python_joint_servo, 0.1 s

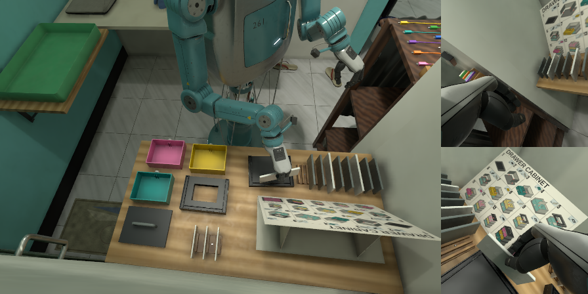R joints 9 13 -18 106 -12 -78 49, 466 -231 111, 6 4 -100, 89 -46 4, 2, tips 16 38 124, 21 55 125, 4 55 126. L joints 12 12 -35 132 -19 -106 41, 390 152 228, 8 7 -99, -96 -25 -9, 16, tips 15 -31 124, 21 -62 125, 4 -62 125. Torso joints 420. Base. Camera 601 -555 878, -40 26 -88, 63 77 -6
right.servo_j([0.153, 0.222, -0.314, 1.844, -0.213, -1.353, 0.849])
right.gripper.move(0.002)
right.move_thumb(0.016, 0.038, 0.124)
right.move_index(0.021, 0.055, 0.125)
right.move_middle(0.004, 0.055, 0.126)
left.servo_j([0.211, 0.209, -0.607, 2.312, -0.339, -1.847, 0.720])
left.gripper.move(0.016)
left.move_thumb(0.015, -0.031, 0.124)
left.move_index(0.021, -0.062, 0.125)
left.move_middle(0.004, -0.062, 0.125)
torso.move(0.420)
base.move(0.000, 0.000, 0.000)

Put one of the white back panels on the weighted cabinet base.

right.servo_j([0.170, 0.216, -0.318, 1.817, -0.268, -1.424, 0.966])
right.gripper.move(0.000)
right.move_thumb(0.017, 0.053, 0.119)
right.move_index(0.020, 0.045, 0.121)
right.move_middle(0.005, 0.049, 0.123)
left.servo_j([0.209, 0.210, -0.607, 2.312, -0.338, -1.845, 0.721])
left.move_middle(0.004, -0.063, 0.125)
